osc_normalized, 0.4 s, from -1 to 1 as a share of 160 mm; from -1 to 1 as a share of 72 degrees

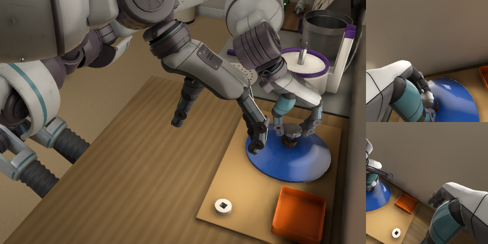R 657 -238 268, 0 0 -100, 100 0 0, 119, tips 21 -14 152, 30 130 154, 6 130 155. L 782 34 88, 0 -2 -100, -90 -43 1, 39, tips 21 -27 153, 30 -87 155, 5 -87 154. Base. Camera 785 -699 676, -29 71 -64, 93 38 -1

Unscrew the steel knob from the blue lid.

[0.000, 0.000, 0.000, 0.000, 0.000, 0.000, -1.00, 0.000, 0.000, 0.000, 0.000, 0.000, 0.000, 0.000, 0.000, 0.000, 0.003, 0.008, 0.000, 0.003, -0.001, 0.387, 0.59, 0.000, 0.000, 0.000, 0.000, 0.000, 0.000, 0.000, 0.000, 0.000, 0.000, 0.000, 0.000]
